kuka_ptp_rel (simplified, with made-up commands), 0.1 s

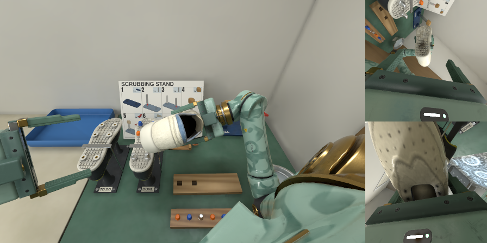R joints 7 15 32 132 122 -119 133, 390 -252 1092, 54 76 -36, -69 15 -71, 90. L joints 82 48 -79 119 135 -35 79, 402 -4 1175, -1 -96 -29, 43 -26 86, 110. Torso joints 381. Base. Head -38 42. Camera 118 -51 1424, 59 -45 -67, -61 -79 0

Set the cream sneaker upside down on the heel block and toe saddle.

R: PTP_REL {A1 1.77, A2 -2.85, A3 -2.32, A4 0.39, A5 -1.07, A6 0.47, A7 -1.77}
R: GRIP(80.9)
L: PTP_REL {A1 -2.12, A2 -0.77, A3 1.79, A4 -0.63, A5 2.38, A6 -0.84, A7 -2.27}
